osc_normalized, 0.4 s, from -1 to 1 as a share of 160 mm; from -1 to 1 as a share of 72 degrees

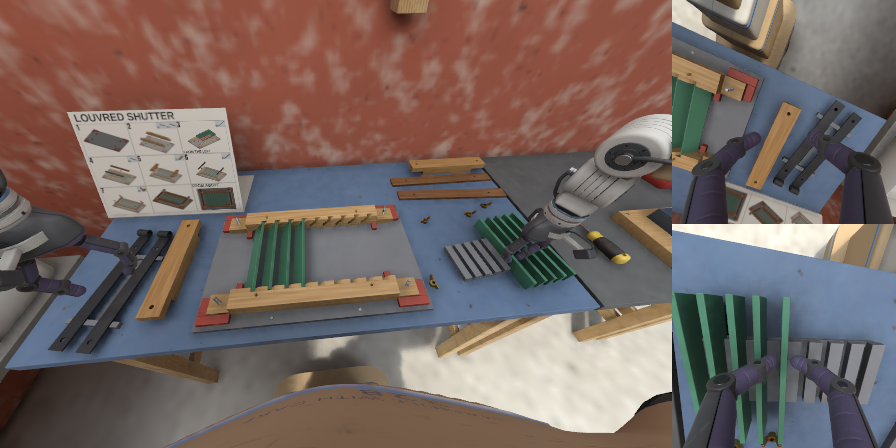R 352 -486 48, 0 0 -100, -12 99 0, 15, tips 0 -16 146, 0 15 147. L 307 360 188, 0 0 -100, -43 90 0, 53, tips 0 35 146, 0 -35 146. Base. Camera 97 -9 529, 65 -7 -76, -10 -99 0

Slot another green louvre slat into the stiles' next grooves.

[0.001, 0.005, -0.024, 0.000, 0.000, 0.000, 1.00, 0.000, 0.027, 0.003, 0.000, -0.036, 0.001, 0.000, 0.000, 0.000, 0.000, 0.000, 0.000, 0.15, 0.000, 0.000, 0.000, 0.000, 0.000, 0.000, 0.000, 0.000, 0.000]
